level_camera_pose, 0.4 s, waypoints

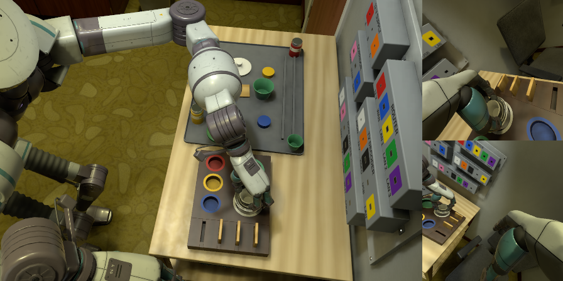R -134 739 147, 0 100 0, 99 0 -12, 119, tips 21 -14 152, 30 130 154, 6 130 155. L 101 971 432, 0 100 0, -71 0 70, 42, tips 22 -24 153, 34 -85 155, 9 -89 155. Base. Camera 1060, 0 84 54, 100 1 0
R466685287500600500599500488119t500500500i500500500m500500500 L525743358500600500429500570042t500500500i500500500m500500500 B500500500

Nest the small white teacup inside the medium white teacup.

Lt497508500i500497500m500496500
